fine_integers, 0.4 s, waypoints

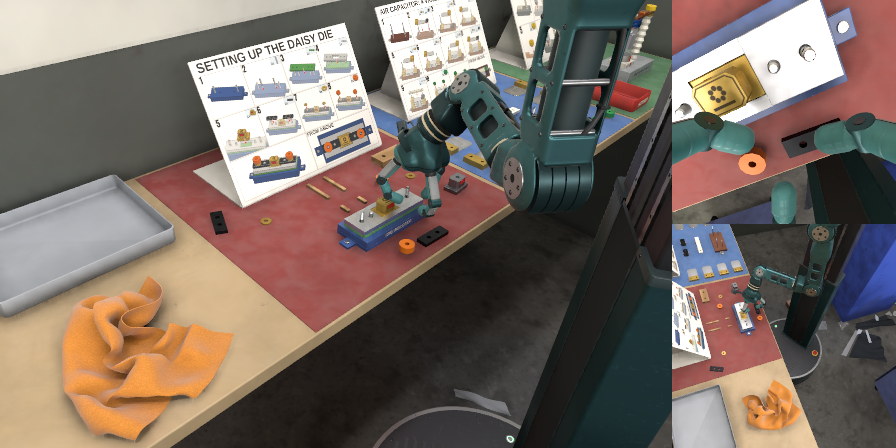R 232 -205 64, -1 1 -100, -100 -2 1, 47, tips 0 -31 136, 28 16 136, -27 16 136. Base. Camera 198 678 656, 17 -79 -59, -97 -23 3
23171,-20520,6421,-22432,21956,156,4683,0,-3144,13648,2776,1603,13644,-2741,1582,13631,0,0,0

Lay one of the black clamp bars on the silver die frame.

20324,-20168,5028,-25556,18218,99,4684,0,-3159,13651,2792,1597,13635,-2756,1576,13622,16,1,2
